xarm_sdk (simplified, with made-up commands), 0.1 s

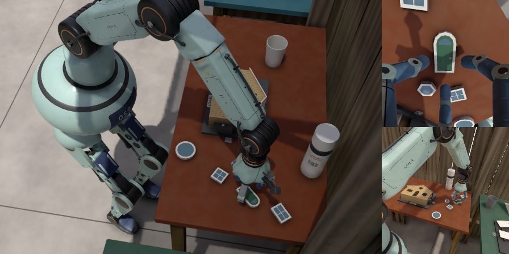R 528 -87 857, 0 0 -100, -82 -58 0, 52, tips 0 -34 146, 29 17 146, -29 17 147. Base. Camera 671 -666 1968, -28 50 -82, 87 49 0
arm.set_servo_cartesian([528.0, -87.3, 857.4, 179.9, -0.2, -54.6])
arm.set_gripper_position(309)
arm.move_thumb(0.0, -34.3, 146.2)
arm.move_index(29.0, 16.7, 146.2)
arm.move_middle(-29.3, 16.7, 146.7)
base.move(0.0, 0.0, 0.0)

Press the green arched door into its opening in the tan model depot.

arm.set_servo_cartesian([528.2, -86.0, 840.9, 179.8, -0.2, -55.5])
arm.move_index(29.1, 16.7, 146.2)
arm.move_middle(-29.4, 16.7, 146.6)
base.move(-0.1, 0.0, 0.0)
